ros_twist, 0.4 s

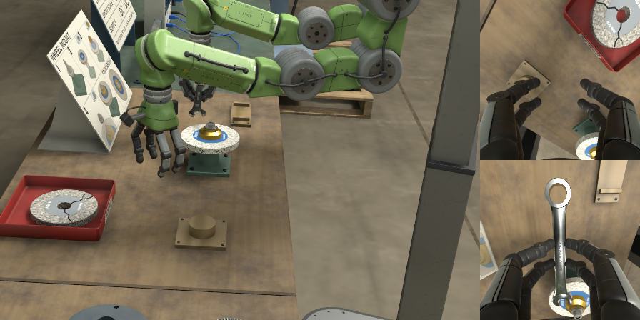R 569 -15 128, -1 0 -100, -95 -30 1, 13, tips 18 -14 145, 18 14 145, -18 14 145, -18 -15 145. L 497 442 151, 0 0 -100, 85 -52 0, 61, tips 19 39 146, 18 -39 146, -18 -39 146, -18 39 146. Base. Camera -59 1766 895, 24 -86 -45, -95 -30 6

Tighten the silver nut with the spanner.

right_twist: {linear: {x: -0.032, y: 0.072, z: -0.007}, angular: {x: 0.00, y: 0.01, z: 0.29}}
right_gripper: {position: 0.000}
right_thumb: {thumb_x: 0.000, thumb_y: 0.000, thumb_z: 0.000}
right_index: {index_x: 0.000, index_y: 0.000, index_z: 0.000}
right_middle: {middle_x: 0.000, middle_y: 0.000, middle_z: 0.000}
right_ring: {ring_x: 0.000, ring_y: 0.000, ring_z: 0.000}
left_twist: {linear: {x: 0.000, y: 0.000, z: 0.000}, angular: {x: 0.00, y: 0.00, z: 0.00}}
left_gripper: {position: 0.062}
left_thumb: {thumb_x: 0.000, thumb_y: 0.000, thumb_z: 0.000}
left_index: {index_x: 0.000, index_y: 0.000, index_z: 0.000}
left_middle: {middle_x: 0.000, middle_y: 0.000, middle_z: 0.000}
left_ring: {ring_x: 0.000, ring_y: 0.000, ring_z: 0.000}
cmd_vel: {linear: {x: 0.000, y: 0.000}, angular: {z: 0.000}}
